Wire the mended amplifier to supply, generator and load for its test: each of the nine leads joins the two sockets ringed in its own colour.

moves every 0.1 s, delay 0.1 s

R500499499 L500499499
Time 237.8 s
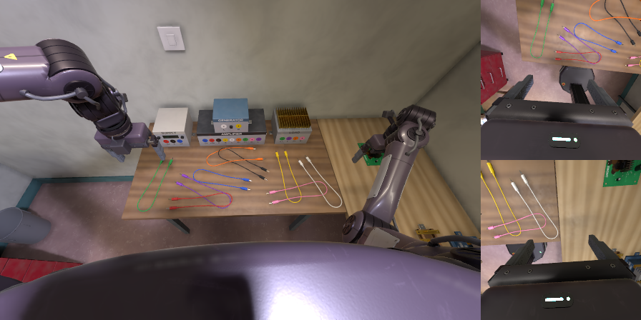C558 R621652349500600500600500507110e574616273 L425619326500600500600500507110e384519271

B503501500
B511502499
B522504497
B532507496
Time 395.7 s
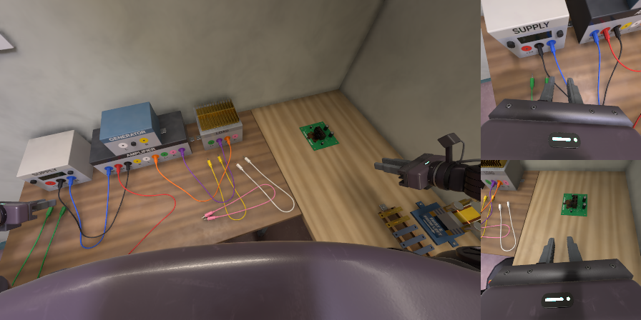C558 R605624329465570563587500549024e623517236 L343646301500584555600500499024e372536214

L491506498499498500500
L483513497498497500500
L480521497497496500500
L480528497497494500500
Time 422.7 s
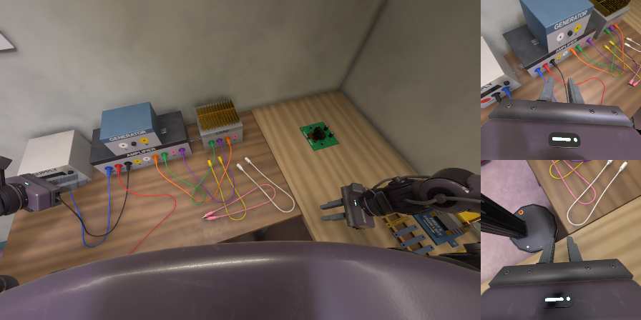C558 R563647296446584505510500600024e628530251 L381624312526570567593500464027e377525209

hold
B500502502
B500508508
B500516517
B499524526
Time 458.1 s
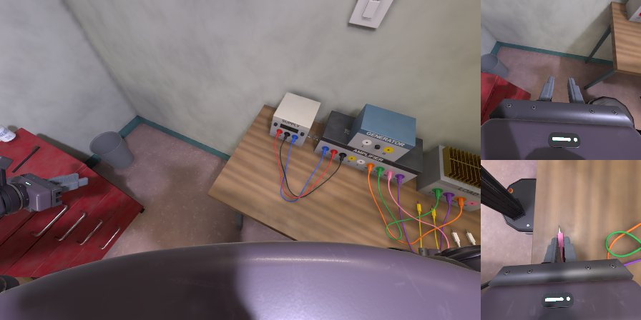C558 R620672262451585517534500594012e629538255 L381625312526570567593500464027e377525210

R507476504500506500500
R510474509500512500500
R511476512500515500500
R511481514501517500500
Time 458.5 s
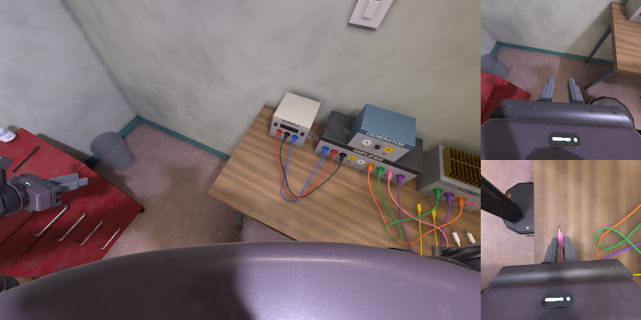C558 R623663264453586522543500591012e627531256 L381625312526570567593500464027e377525210

R513485516501518500500
R514487517500517500500e497492500
R514489518500517500500
R513490519500518500500
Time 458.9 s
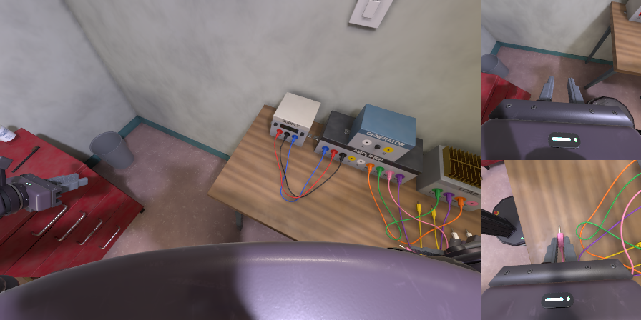C558 R628656272461586533565500576012e626525256 L380624312526570567593500464027e377525210

R514490519500518500500
R516491517500517499500
R517492516500517499500
R518492515500517500500
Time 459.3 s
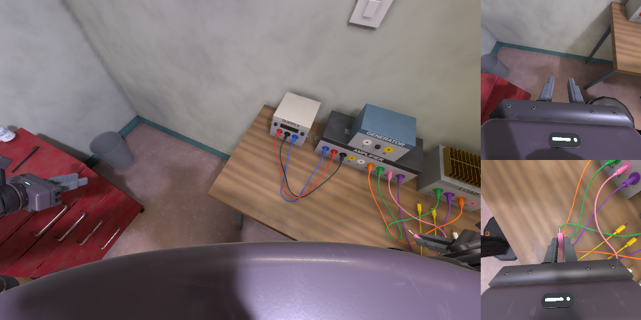C558 R635651280471586542583500556012e624521254 L381624312526570567593500464027e377525210

R520492514500518500500
R521494513500518500500
R522495511500517500500
R524495509500517499500
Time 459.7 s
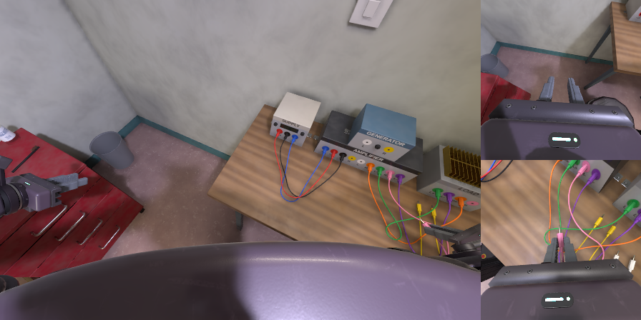C558 R643648287484586548595500531012e624519252 L381624312526570567593500464027e377525210

R525496507500518499500
R525497506500518500500
R525498504500517500500
R525499503500517500500
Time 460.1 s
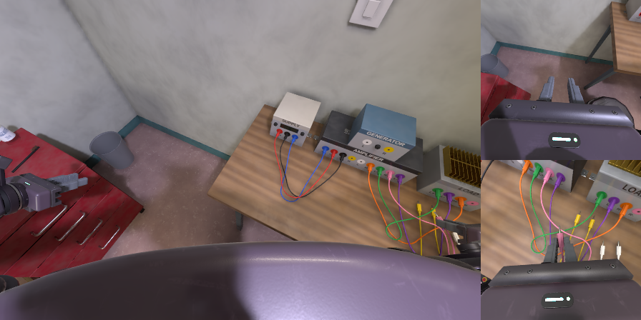C558 R654647291497586551600500505012e624518250 L381624312526570567593500464027e377525210

R526500502499517500500
R525500502500517499500
R525500501500518499500
R527501500500517500500
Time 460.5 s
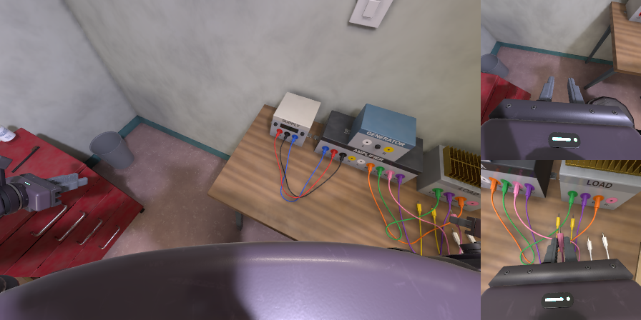C558 R666647293511586549598500479012e624520248 L380624312526570567593500464027e377525210

R534502500500514500500
R540506500500511500500
R543512500500506500500
R543518500
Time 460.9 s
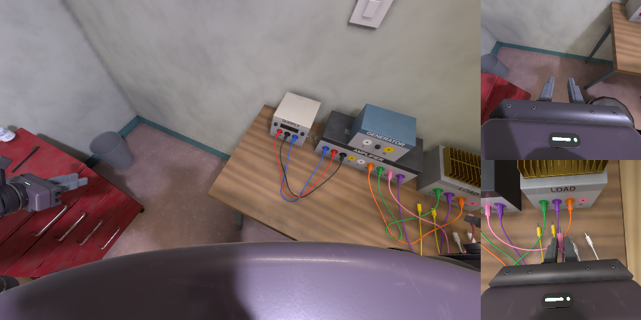C558 R681648293521586546590500457012e626525248 L381624312526570567593500464027e377525210

R534521504
R524521510
R515518512
R508514511
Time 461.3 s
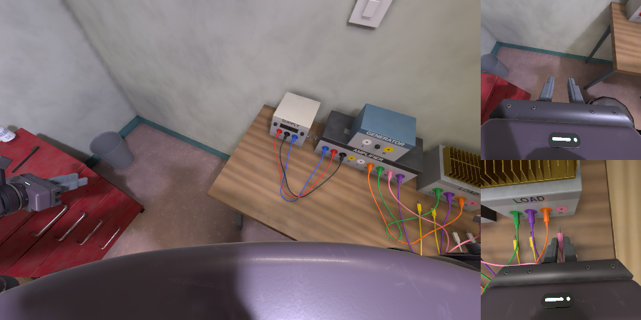C558 R696658296521587545590501456012e629542249 L380624312526570567593500464027e376525210

R503507506
hold
hold
hold
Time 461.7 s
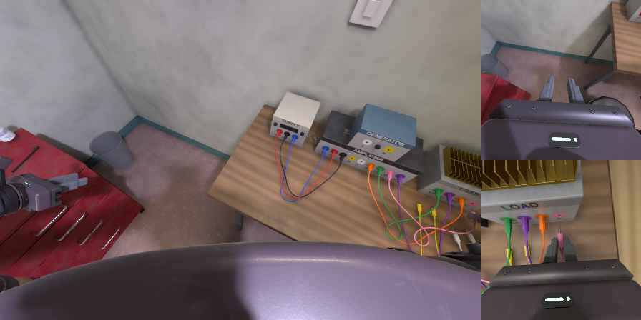C558 R698662299522587545590500456012e630548250 L380624312526570567593500464027e377525209

hold
hold
R499498499
hold
hold
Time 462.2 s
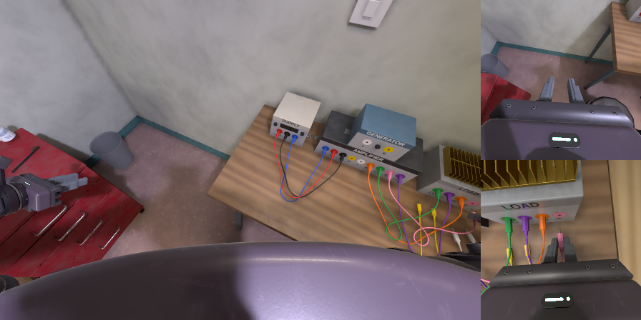C558 R698662299522587545590500456012e630548250 L380624312526570567593500464027e377525210

hold
R502499504501501499500
R505499508502502499500
R505499509
R504499508
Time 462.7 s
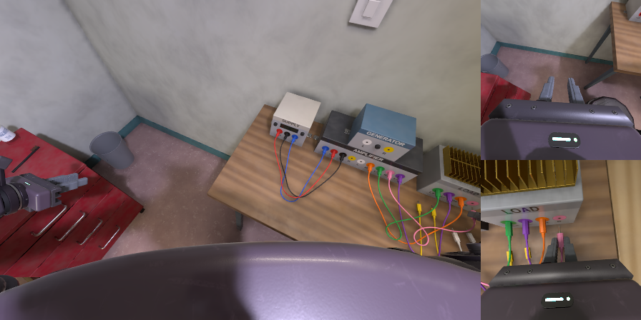C558 R699662301523586546589500455012e630549250 L380624312526570567593500464027e377525210

R503499507
R503498506
R503498506
R503499507501500499500
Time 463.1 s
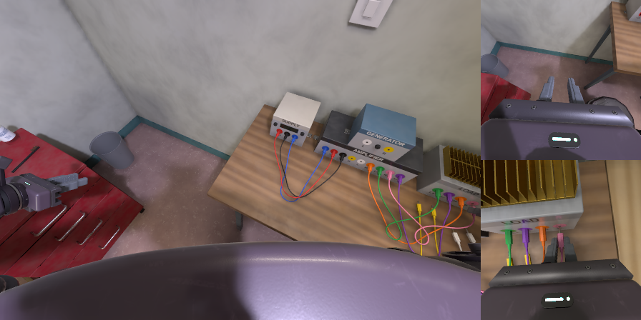C558 R701661305523586546589500455012e630552251 L380624312526570567593500464027e377525210

hold
hold
R503499506
R504498509
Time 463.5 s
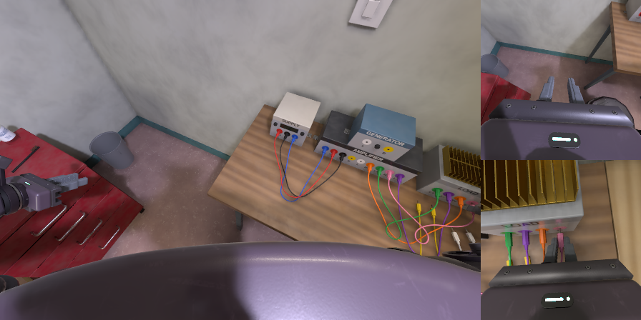C558 R702661306524586546589500454012e630553252 L381624312526570567593500464027e377525210

R505498510502500499500
R505497511503500498500
R506496513504500498500
R507495515
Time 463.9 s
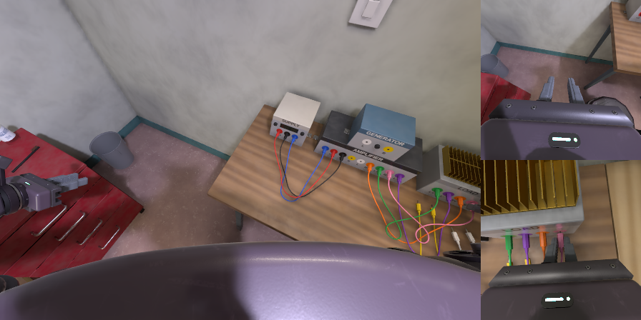C557 R703661308524586546589500454012e630554253 L381624312526570567593500464027e377525210

R508495515
R506496511
R504497507503501498500
R502498504502501499500
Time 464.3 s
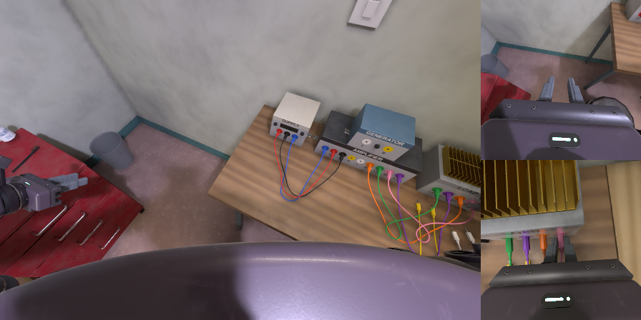C557 R703661309523586546589500455012e630555253 L381624312526570567593500464027e377525211

R500499501501500499500
R499500500501500500500
R499500500
hold
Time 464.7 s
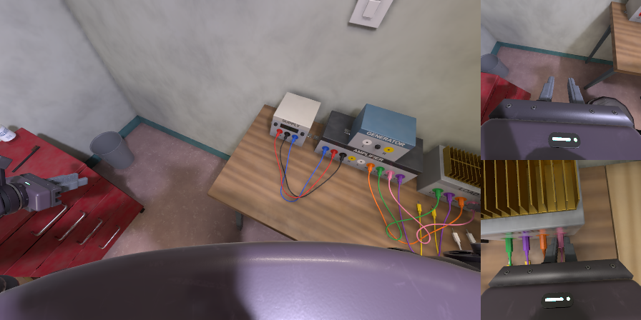C558 R703661308524586546589500454012e630554252 L380624312526570567593500464027e377525210

R499500500500500500500
hold
hold
R499500500500500500512
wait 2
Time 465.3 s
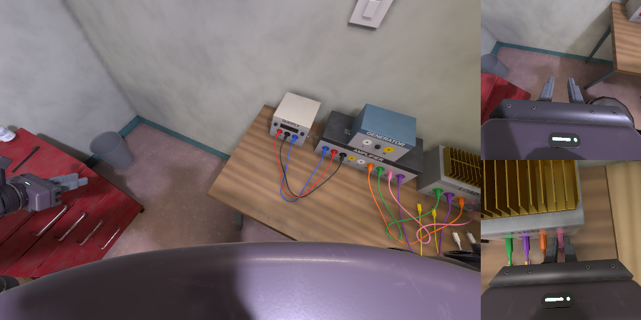C558 R703661308524586546589500454012e630554252 L380624312526570567593500464027e377525210

hold
R499497498
R497490494
R494482488
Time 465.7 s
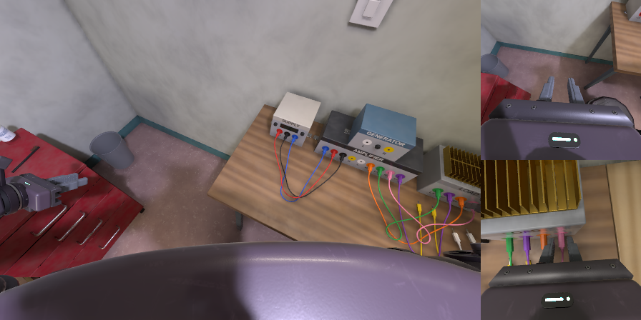C558 R702661308524586546589500454024e629554252 L380624312526570567593500464027e377525209

R488476481500497500500
R482475476499493501500
R479481475498488501500
R478489477497484501494
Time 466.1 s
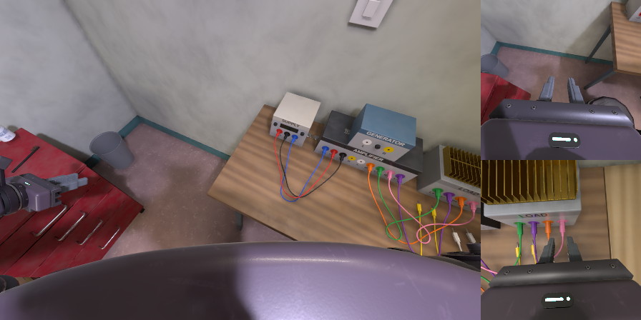C558 R697652299520586546592500461024e630540249 L380624312526570567593500464027e377525210

R478494477496483502500
R478497477496483502500
R478499477497482501500
R478500477497482501500
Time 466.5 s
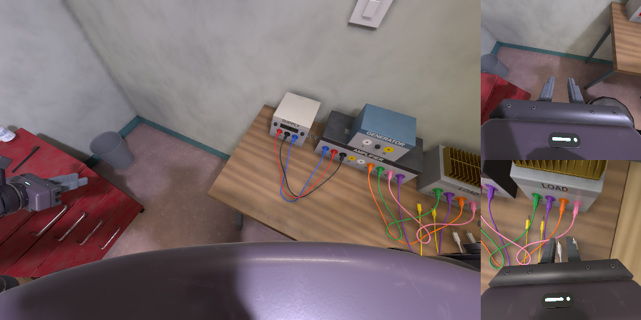C558 R687650289507589545599500486018e628533248 L380624312526570567593500464027e377525210

R477500477496482500500e498493506
R478500477496483500500
R478500477496483500500
R478500476496482500500
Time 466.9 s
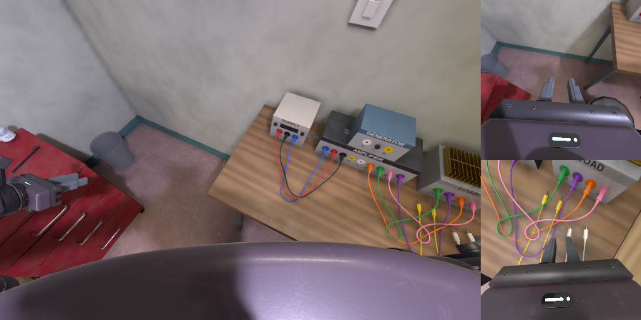C558 R678650279495592540599500513018e628530250 L380624312526570567593500464027e377525210

R478500476496482499500
R478501476497483499500
R478501476497483499500
R479500476496483499500
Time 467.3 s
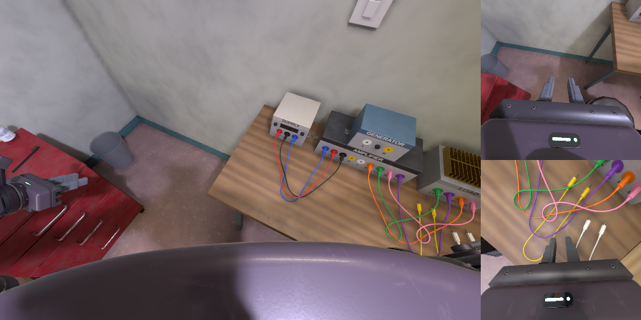C558 R668651269487594532592500539018e627527252 L380624312526570567593500464027e377525210

R479500477497483499500
R479500476497482498500
R480501476497482498500
R480502476497483498500
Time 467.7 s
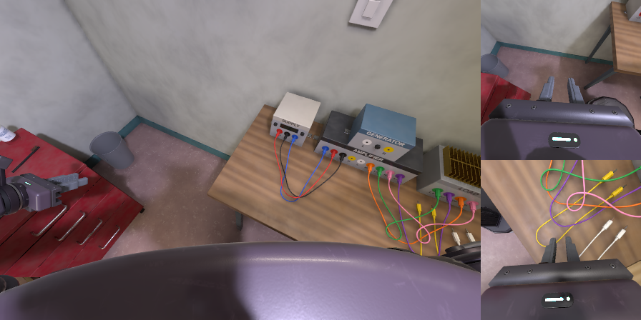C558 R659651258482596523578500563018e625524255 L380624312526570567593500464027e377525210

R480505477497483497500
R481508478497483497500
R483513480498483497500
R486518483498484497500
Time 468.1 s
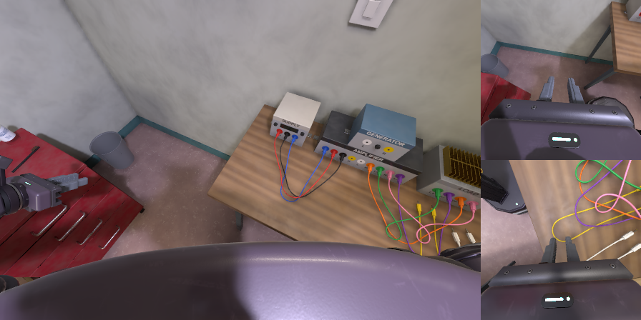C558 R651654248481597514559500581018e624523259 L381624312526570567593500464027e377525210

R492522489498487498500
R497522495499492499500
R499514498500496499500
hold
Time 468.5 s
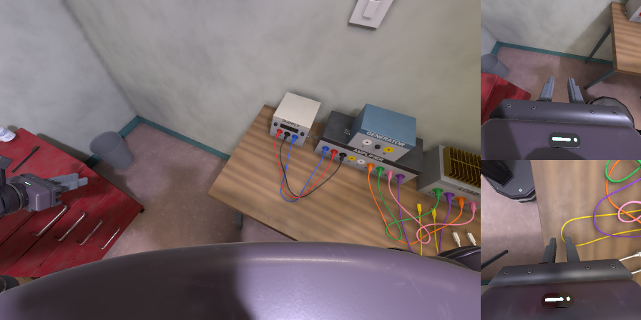C558 R648663245482598509545500589018e626529260 L380624312526570567593500464027e377525210

hold
hold
R498507501
R496514503
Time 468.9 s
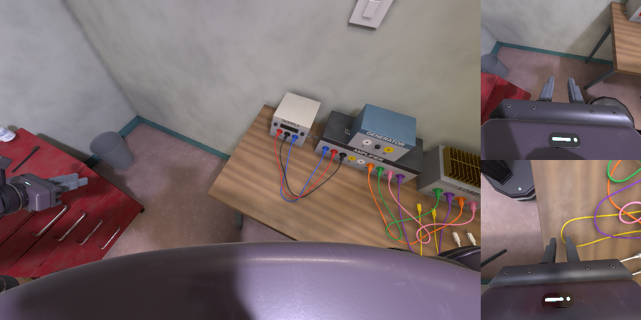C558 R648664245483598509544500590018e626530259 L381624312526570567593500464027e377525210

R496518503
R498517502
R498514501
R499510500
